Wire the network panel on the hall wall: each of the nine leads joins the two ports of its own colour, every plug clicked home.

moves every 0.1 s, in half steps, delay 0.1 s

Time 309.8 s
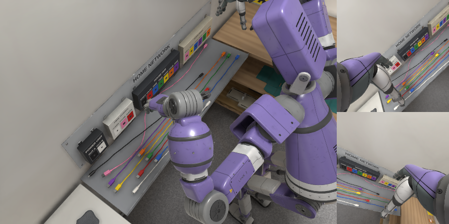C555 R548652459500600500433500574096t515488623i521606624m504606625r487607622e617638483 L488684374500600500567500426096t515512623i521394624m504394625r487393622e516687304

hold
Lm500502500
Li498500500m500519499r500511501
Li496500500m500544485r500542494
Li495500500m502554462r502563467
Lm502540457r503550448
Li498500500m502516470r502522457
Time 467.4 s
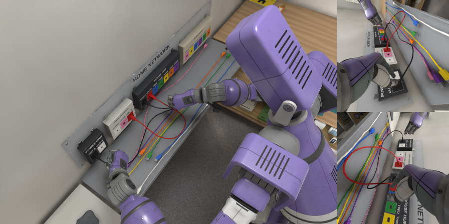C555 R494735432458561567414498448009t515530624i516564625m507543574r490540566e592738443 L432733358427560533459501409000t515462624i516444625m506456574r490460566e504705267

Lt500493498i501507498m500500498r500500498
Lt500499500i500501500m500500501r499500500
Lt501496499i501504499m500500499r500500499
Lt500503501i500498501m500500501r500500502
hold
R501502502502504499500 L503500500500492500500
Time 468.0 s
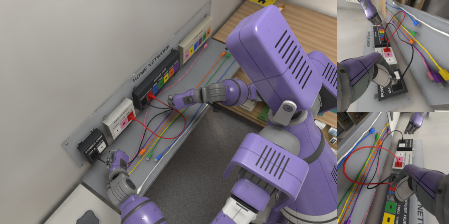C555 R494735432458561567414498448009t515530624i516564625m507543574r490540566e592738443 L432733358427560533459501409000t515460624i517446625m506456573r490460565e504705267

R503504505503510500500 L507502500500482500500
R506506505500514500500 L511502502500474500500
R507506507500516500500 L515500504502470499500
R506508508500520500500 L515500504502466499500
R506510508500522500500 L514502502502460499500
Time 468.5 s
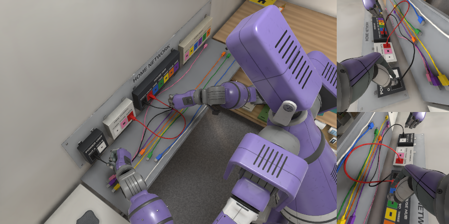C555 R496736433466561571409498458009t515530624i516564625m507543574r490540566e591739441 L434733358422560519478501403000t515462624i517445625m506456574r490460566e506705265

R506510508497522500500 L514504502500458500500
R507510510497522500500 L512504504500460500500
R505510511500522500500 L512504504499460498500
R505512511500522500500 L512508504499460498500
R507512510499524498500 L513510505500460500500
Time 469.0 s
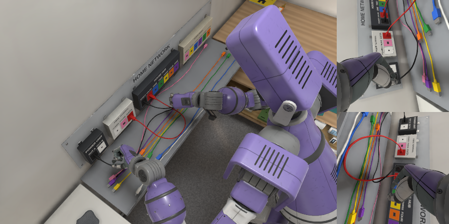C555 R498739436480562576403498477009t515530624i516564625m507543574r490540566e589742435 L437734357421561490513501401000t515462624i516445625m506456574r490460566e511723275

R508512511497526500500 L513510508500460500500
R508512511498528501500 L513510508500462500500
R509514513500530500500 L511514509499462498500
R510514515499532498500 L510518508499462498500
R510514518499534498500 L510520508499460498500
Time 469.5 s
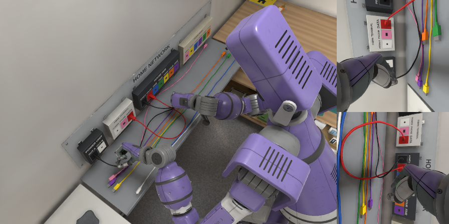C555 R501742439500563578400498502009t515530624i516564625m507543574r490540566e586744429 L441738358431562463547501412000t515462624i516445625m506456574r490460566e513737292

R511516519497536500500 L511522505500462500500
R511518519498538501500e477498482 L509524503500466500500
R511518519498538501500 L507524500499470498500
R510518522499538498500 L506526498499472498500
R513518522499538498500 L502528496500476500500
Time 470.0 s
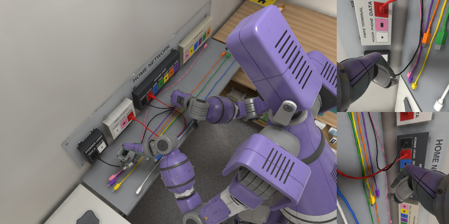C555 R505747444526565572406498535009t515530624i516564625m507543574r490540566e580744424 L444744358446563444572500431000t515462624i516445625m506456574r490460566e516743307

R517522525497536500500 L499532491500478500500
R521526530498526501500 L494538485500484500500
R526530533500518500500 L490542478500490500500
R526528531500510500500 L488536479
R520522522 L489526484
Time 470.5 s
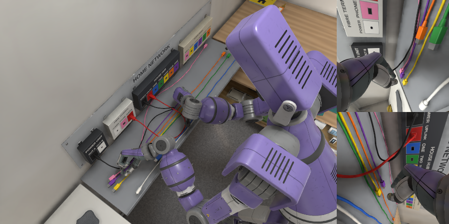C555 R511753452543565562418500557009t515530624i516564625m507543574r490540566e578744421 L443753354455563436582500443000t515462624i516445625m506456574r490460566e519745310

R511512512 L493514490
hold
hold
hold
R500506500 L497506495497500500500t500506500i499494500
R499514498 L490512490496502501500t500508500i499492500
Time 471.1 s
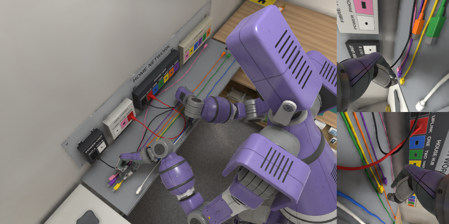C555 R513756454543566562418500558009t515530624i516564625m507543574r490540566e582745422 L442756352455563436582500443000t515462624i516444625m506456574r490460566e520745308

R499520498 L487520485492504506500
R498522497500502500500 L486524483489506508500t500503500
R499524498 L487526485489506508500
R499522498 L488524486492504506500
R500520500 L490522490495502503500
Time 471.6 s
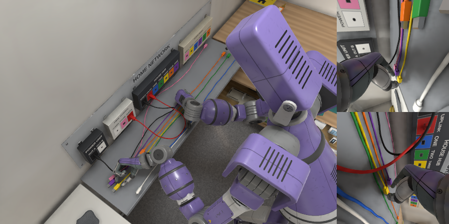C555 R513761453544565562419500558009t515530624i516564625m507543574r490540566e583746421 L438761348450555433580499440008t515470624i516437625m507456574r490460566e521745304

R500516500 L493516490
R500512500 L494512492
R500508500 L495510493
hold
R500502500 Li499499500
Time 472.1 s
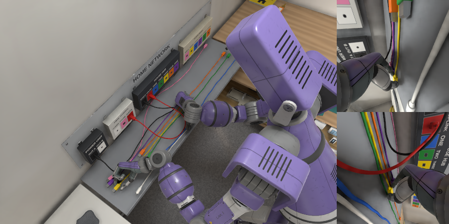C555 R513764453544565562419500558009t515530624i516564625m507543574r490540566e584746420 L437765346449553433579500439008t515470624i516437625m507456574r490460566e521745302

hold
Ri499499501
Rt501502500 Lt500497500i500503500
Rt500504500i500496500 Lt500495500i501505500
Ri501493499 Lt500495500i501505500
Rt500504500 Lt500495500i501505500
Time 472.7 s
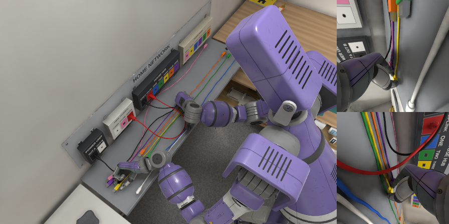C555 R512764453544566562419499558006t514532624i515562626m507543574r490540566e584747420 L437765346449553433579500439004t515467624i516440626m507456574r490460566e521744302

Rt501504500i501494500 Lt500495499i500505499r500500499
Rt501502499i501496499 Lt501488496i502513496m500500498r500500497
Rt501510497i502488496m500500498r500500498 Lt502481494i503519493m500500497
Rt502517494i503481493m500500497r500500497 Lt502481493i504520492m500500497r500500497
Rt502518494i503481493m500500497r500500497 L501500502i503519493m500500497r500500497
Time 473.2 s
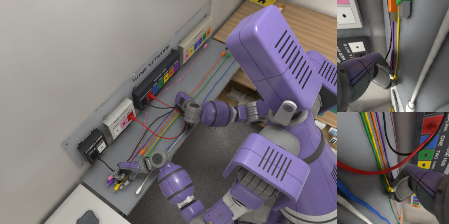C555 R512764453544566562419499558002t515534624i516559626m507543573r490540565e584746420 L437765346449553433579500439001t515465625i516441626m507456572r490460564e521745302

R499494498m500500497r500500497 L510492508m500500497r500500497
R497486495m500500497r500500497e492494506 L522484514m500500497r500500497
R493474490m500500497r500500497 L534474520m500500497r500499497
R492468489m500500497r500501497 L544466528
R490460485500498500500 L550454533m500500497r500499497
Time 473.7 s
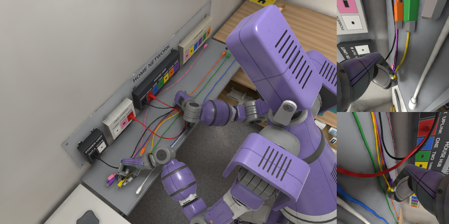C555 R512761452544566562419500558001t514534624i516558626m507544568r490540560e582746421 L442761350449553433579500439001t514464624i516441626m507456567r490459559e522745303

R487454485500496500500m500500497r500501498 L552440537
R489454484500494500500 L545432532m500500497r500499498
R489456484498492501500m500500497r500501498 L537428528
R491460484497488502500 L527430518
R494468487496488501500 L517442510e478494528
